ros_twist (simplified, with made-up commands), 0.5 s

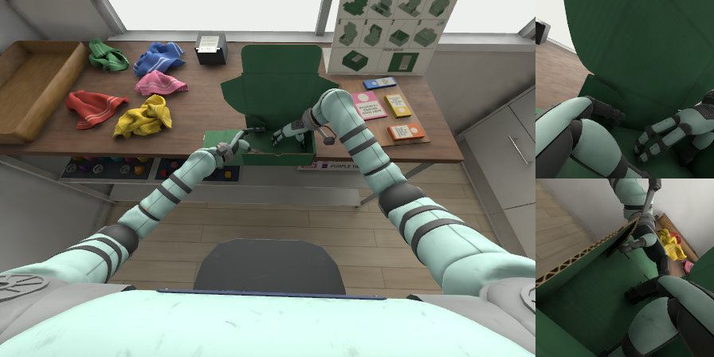R 517 -59 772, 1 3 -100, 5 100 3, 81, tips 13 -11 103, 18 89 104, 4 90 105. L 510 33 797, 2 -97 -24, -100 -2 0, 81, tips 13 10 103, 18 -88 104, 4 -89 105. Base. Head 2 55. Camera 151 1 1295, 41 2 -91, 3 -100 -1

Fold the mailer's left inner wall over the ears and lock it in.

right_twist: {linear: {x: 0.000, y: 0.000, z: 0.000}, angular: {x: 0.00, y: 0.00, z: 0.00}}
right_gripper: {position: 0.081}
right_thumb: {thumb_x: 0.000, thumb_y: 0.000, thumb_z: 0.000}
right_index: {index_x: 0.000, index_y: 0.000, index_z: 0.000}
right_middle: {middle_x: -0.002, middle_y: 0.001, middle_z: -0.001}
left_twist: {linear: {x: -0.006, y: 0.151, z: 0.018}, angular: {x: 0.00, y: 0.00, z: 0.00}}
left_gripper: {position: 0.081}
left_thumb: {thumb_x: 0.000, thumb_y: 0.000, thumb_z: 0.000}
left_index: {index_x: 0.000, index_y: 0.000, index_z: 0.000}
left_middle: {middle_x: 0.000, middle_y: 0.000, middle_z: 0.000}
cmd_vel: {linear: {x: 0.000, y: 0.000}, angular: {z: 0.000}}
head: {pan: 0.00, tilt: 0.00}
